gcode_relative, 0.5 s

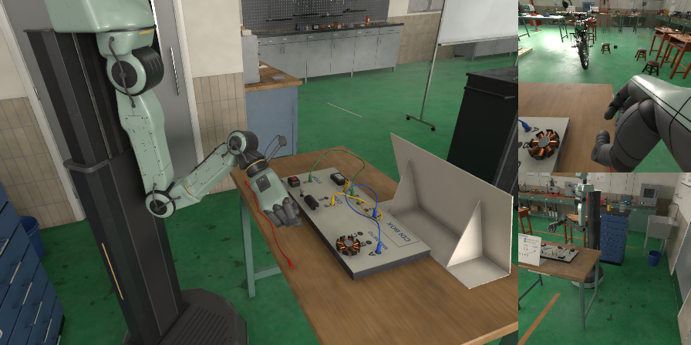R 527 28 161, 50 23 -84, 45 -89 2, 11, tips 22 35 129, 23 78 131, 8 52 90, -14 48 80. Base. Camera 758 -650 700, -40 78 -48, 90 43 -5

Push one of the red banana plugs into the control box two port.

G91 G1 X-50.2 Y-7.9 Z-89.2 A2.1 B0.8 C-30.3 S10.7
